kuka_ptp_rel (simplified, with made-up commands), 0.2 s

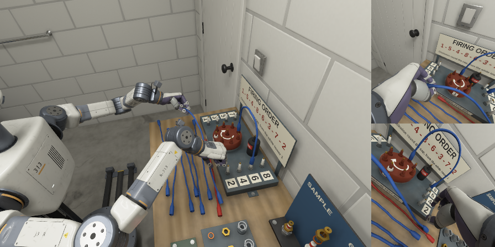R joints 91 15 -79 68 55 -73 44, 731 -41 964, 10 -7 -99, 98 15 8, 14, tips 15 27 125, 15 67 125, 6 44 74, -10 40 67, -22 39 60. L joints 56 43 -35 111 30 -86 103, 657 232 1014, 56 -48 -68, -66 -75 -1, 0, tips 11 -42 122, 18 -48 123, 7 -45 62, -10 -44 56, -22 -42 50. Torso joints 581. Base. Camera 630 -478 1580, 1 74 -67, 99 -10 -10

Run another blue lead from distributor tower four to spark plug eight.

R: PTP_REL {A1 0.44, A2 -0.68, A3 -2.82, A4 2.89, A5 -2.03, A6 -2.78, A7 -0.63}
R: GRIP(13.8)
L: PTP_REL {A1 -4.16, A2 4.55, A3 2.81, A4 5.25, A5 1.87, A6 0.28, A7 1.10}
L: SET_thumb({thumb_x -0.9, thumb_y 0.2, thumb_z 0.4})
